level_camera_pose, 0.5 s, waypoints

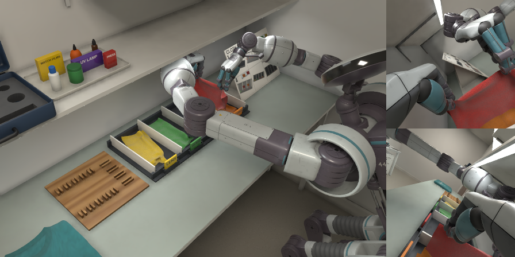R 178 945 1492, -23 94 -26, -62 -35 -70, 0, tips 19 49 152, 32 55 152, 5 63 156. L 50 946 1612, 18 94 29, -62 34 -71, 0, tips 18 -46 154, 26 -64 155, 7 -60 154. Base. Camera 1131, 1 63 78, 100 -2 0
R545736623477594474438465430000t500500500i500500500m500500500 L513736653518594529438534429000t500500500i500500500m500500500 B500500500

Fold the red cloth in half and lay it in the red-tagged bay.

R542739619478594475437467429000t505524491i496488494m502489494 L510739649515596525437529428000t506471488i503521491m500508495
